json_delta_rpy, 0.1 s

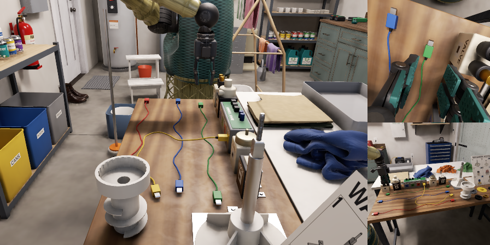R 609 -36 923, 1 0 -100, 3 100 0, 40. Base. Camera 1691 -164 1242, -90 4 -42, 4 100 2

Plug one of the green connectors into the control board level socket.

{"arm": {"position": {"x": -0.2, "y": -1.1, "z": -6.1}, "rotation": {"roll": 0.0, "pitch": 0.0, "yaw": 0.3}, "grip": 0.31}}
